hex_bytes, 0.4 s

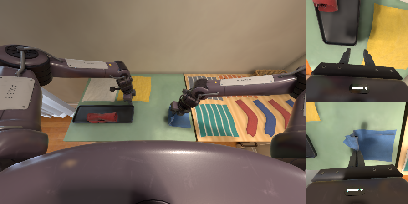R 142 628 275, -21 97 9, 98 21 -6, 3. L -157 635 374, 0 100 0, 0 0 100, 40. Base. Head 0 60. Camera 1508, 0 87 49, 100 0 0

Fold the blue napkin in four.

755A4B8DCA9386C7B5FFF7F37F97FA800800800A1E800800800800800
